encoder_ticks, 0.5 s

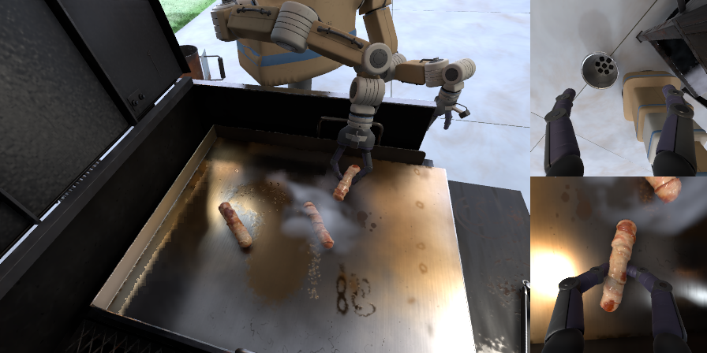R joints 105 -6 -127 59 -73 9 -64, 534 -188 203, 26 -31 -92, -77 -63 0, 15, tips 0 -18 145, 0 14 145. L joints 31 1 -2 87 4 -116 87, 453 281 111, 0 0 -100, 0 -100 0, 126, tips 0 75 146, 0 -74 147. Torso joints 456. Camera 944 -624 806, -64 29 -71, 47 88 -6
3245,1978,599,2724,1217,2151,1317,15,0,-18,145,0,14,145,2403,2059,2023,3032,2098,732,3043,126,0,75,146,0,-74,147,456

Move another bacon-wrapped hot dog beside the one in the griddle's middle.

3321,1984,626,2737,1165,2200,1291,1,0,-13,144,0,9,144,2402,2059,2023,3032,2098,732,3043,126,0,75,146,0,-74,147,457
